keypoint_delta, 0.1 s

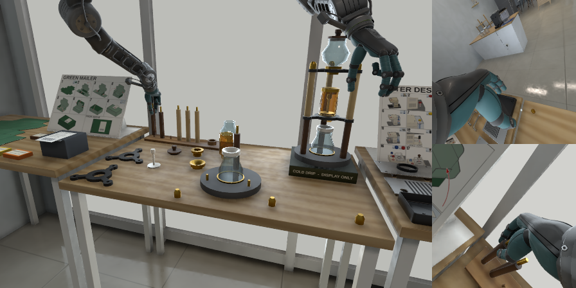R -310 264 1296, 0 100 6, 5 -6 100, 14, tips 16 32 124, 23 61 125, 6 61 126, -10 40 62. L 361 72 646, -1 100 0, -45 0 89, 69, tips 15 -5 125, 24 -89 126, 6 -89 125, -10 -40 66. Base. Camera 1146, 0 32 95, 100 -1 0

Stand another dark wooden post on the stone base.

R499484495501499514499501486t502519493i498490496m500489495r500500497 L500500500502500495498500503t500500500i500500500m500499500r500500500 B500500500
